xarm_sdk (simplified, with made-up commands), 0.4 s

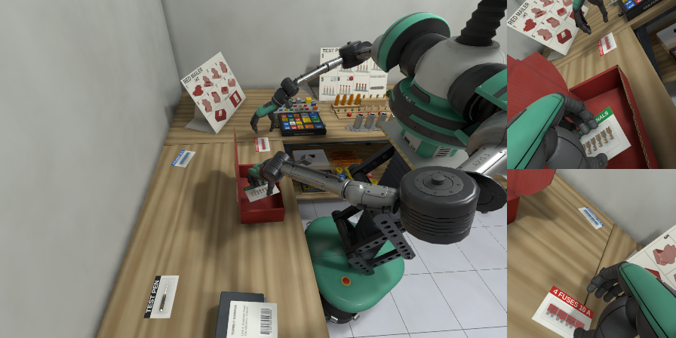R 475 -330 87, 1 1 -100, 100 2 1, 52, tips 15 13 124, 21 80 125, 4 80 125, -13 81 122, -28 83 109. L 501 43 105, 0 0 -100, -30 95 0, 35, tips 15 -20 124, 21 -70 125, 4 -70 125, -13 -67 121, -28 -66 109. Base. Camera 565 583 713, -3 -72 -69, -100 5 -1
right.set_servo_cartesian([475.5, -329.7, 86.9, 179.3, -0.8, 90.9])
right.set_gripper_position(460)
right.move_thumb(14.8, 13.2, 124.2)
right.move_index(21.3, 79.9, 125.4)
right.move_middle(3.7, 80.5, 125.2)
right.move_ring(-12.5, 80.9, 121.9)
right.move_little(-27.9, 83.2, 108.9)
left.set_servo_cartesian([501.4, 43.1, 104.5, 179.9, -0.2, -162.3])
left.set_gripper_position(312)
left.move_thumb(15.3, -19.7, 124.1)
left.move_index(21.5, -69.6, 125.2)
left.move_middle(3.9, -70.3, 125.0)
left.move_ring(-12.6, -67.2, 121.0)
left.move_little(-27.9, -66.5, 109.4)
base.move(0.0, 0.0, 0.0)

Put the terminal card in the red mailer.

right.set_servo_cartesian([475.5, -329.9, 86.9, 179.3, -0.8, 90.9])
right.set_gripper_position(459)
right.move_thumb(14.7, 12.8, 124.2)
right.move_index(21.3, 80.0, 125.4)
right.move_ring(-12.5, 80.7, 121.9)
right.move_little(-27.8, 83.3, 108.9)
left.set_servo_cartesian([505.2, -19.2, 105.3, 180.0, 0.2, -176.2])
left.set_gripper_position(183)
left.move_thumb(16.0, -31.7, 121.8)
left.move_index(21.1, -61.7, 123.5)
left.move_middle(3.9, -68.3, 124.3)
left.move_ring(-12.6, -66.3, 120.8)
left.move_little(-27.8, -66.4, 109.4)
